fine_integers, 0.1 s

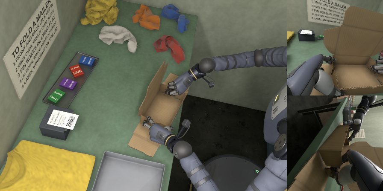R 554 -105 33, 71 -2 -70, 4 100 1, 0, tips 14 38 124, 23 50 124, 8 50 124, -10 43 56, -22 41 51. L 524 104 49, 15 -73 -66, -99 -11 -10, 96, tips 15 9 124, 27 -105 124, 4 -108 125, -10 -40 66, -21 -39 60. Base. Camera 397 848 1246, 17 -58 -80, -92 -38 7
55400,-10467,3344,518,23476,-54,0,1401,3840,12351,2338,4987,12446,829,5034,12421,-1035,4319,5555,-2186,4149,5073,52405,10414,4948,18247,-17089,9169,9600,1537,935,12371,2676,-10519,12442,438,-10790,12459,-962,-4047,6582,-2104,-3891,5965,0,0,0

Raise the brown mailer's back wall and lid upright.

55528,-10468,2602,503,23749,-148,0,1345,3787,12351,2283,5048,12453,760,5041,12425,-1012,4267,5558,-2142,4145,5070,52283,10020,4303,18162,-17032,8848,8623,1538,879,12408,1986,-10246,12535,843,-9964,12641,-964,-4052,6581,-2082,-3885,5969,-4,-1,-2
